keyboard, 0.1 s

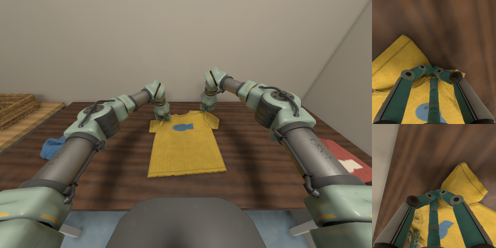R 122 418 633, 0 92 38, -1 38 -92, 0, tips 0 -2 146, 6 5 148, -8 3 148. L -136 479 619, 0 95 31, 0 -31 95, 3, tips 0 4 148, 10 -6 147, -12 -7 147. Base. Head 0 40. Camera 1297, 0 65 76, 100 0 0

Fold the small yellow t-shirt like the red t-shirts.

R> r1 z55 L> r4 z41
